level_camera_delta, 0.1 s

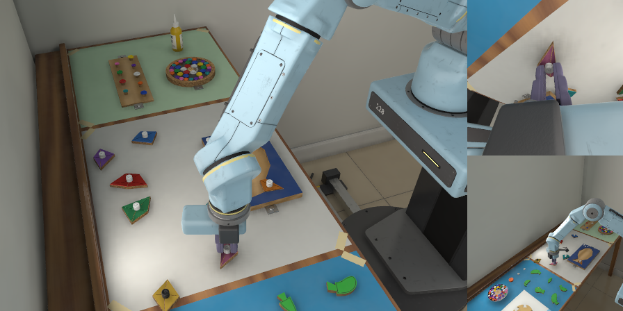R -12 653 494, 1 100 0, -100 1 1, 12. Base. Camera 690, -1 67 75, 100 1 0

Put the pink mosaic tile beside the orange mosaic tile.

R505482515500503500497
